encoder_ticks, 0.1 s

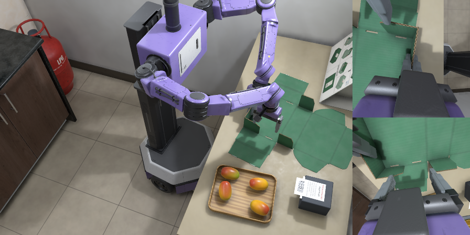R joints 104 21 67 82 -48 -88 -6, 550 -71 901, 0 1 -100, 100 -3 0, 94. L joints 101 34 60 108 -60 -44 -22, 447 5 848, -1 -51 -86, -100 4 -1, 7. Torso joints 720. Base. Camera 785 -1059 2251, -36 49 -79, 86 51 -7
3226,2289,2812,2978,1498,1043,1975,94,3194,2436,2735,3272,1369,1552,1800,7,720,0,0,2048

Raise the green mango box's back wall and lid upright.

3183,2199,2838,2741,1541,983,1864,94,3186,2436,2742,3266,1371,1544,1798,0,719,0,0,2048
